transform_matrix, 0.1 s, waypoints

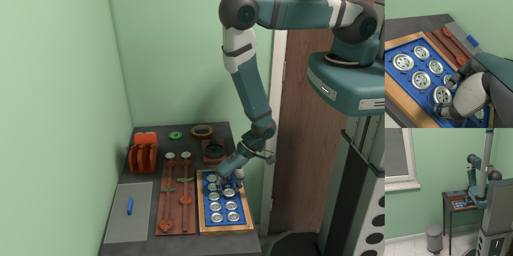R 413 101 856, 1 6 -100, 99 16 2, 20, tips 15 21 124, 15 69 125, 7 44 66. Base. Camera 510 860 1550, 1 -86 -51, -100 3 -6
matrix: -0.160 0.987 0.007 0.413 0.986 0.159 0.056 0.101 0.054 0.016 -0.998 0.856; gripper: 0.020; thumb: 0.015 0.021 0.124; index: 0.015 0.069 0.125; middle: 0.007 0.044 0.066
base: 0.000 0.000 0.000

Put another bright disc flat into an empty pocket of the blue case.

matrix: -0.151 0.988 0.008 0.413 0.987 0.151 0.055 0.101 0.053 0.017 -0.998 0.852; gripper: 0.006; thumb: 0.015 0.023 0.124; index: 0.015 0.067 0.125
base: -0.001 0.000 0.000
